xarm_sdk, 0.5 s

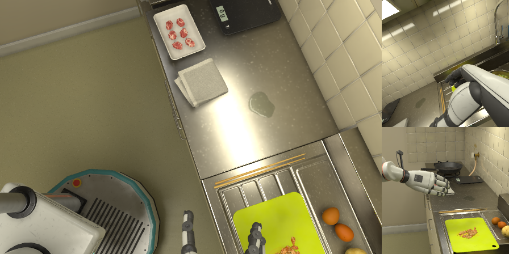R 453 364 232, -23 82 -52, 96 27 0, 129, tips 21 -9 177, 30 141 178, 6 142 178, -18 143 173, -40 142 148. Camera 366 397 873, -11 21 -97, 89 45 -1
arm.set_servo_cartesian([453.4, 363.5, 232.1, -179.9, -58.9, 105.6])
arm.set_gripper_position(805)
arm.move_thumb(21.4, -8.7, 176.5)
arm.move_index(29.8, 140.9, 178.3)
arm.move_middle(5.7, 142.4, 177.9)
arm.move_ring(-17.7, 142.7, 172.7)
arm.move_little(-39.8, 142.3, 148.3)

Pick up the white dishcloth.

arm.set_servo_cartesian([442.6, 465.6, 212.1, -175.4, -49.6, 99.4])
arm.set_gripper_position(524)
arm.move_thumb(21.5, 15.4, 176.7)
arm.move_index(29.8, 118.1, 178.2)
arm.move_middle(5.7, 118.2, 177.9)
arm.move_ring(-17.7, 118.4, 172.7)
arm.move_little(-38.9, 135.3, 151.7)
